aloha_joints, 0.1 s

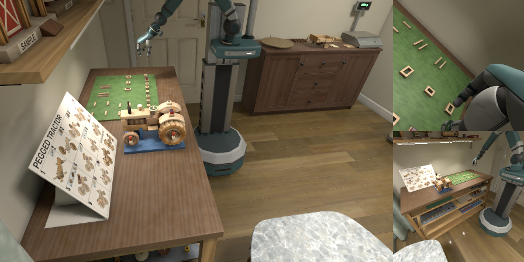R joints 90 27 112 4 0, 77 -564 1032, 0 0 -100, 1 -100 0, 15, tips 14 26 125, 15 68 126, 7 43 74. Torso joints 716. Base. Camera 1618 -545 1560, -79 18 -59, 19 98 4
[1.568, 0.479, 1.948, 0.070, -0.005, 0.16, 0.014, 0.026, 0.125, 0.015, 0.068, 0.126, 0.007, 0.043, 0.074, 0.716, 0.000, 0.000, 0.000]

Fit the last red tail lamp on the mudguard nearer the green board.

[1.569, 0.557, 1.954, -0.016, -0.005, 0.16, 0.015, 0.026, 0.125, 0.015, 0.068, 0.125, 0.006, 0.043, 0.073, 0.716, 0.000, 0.000, 0.000]
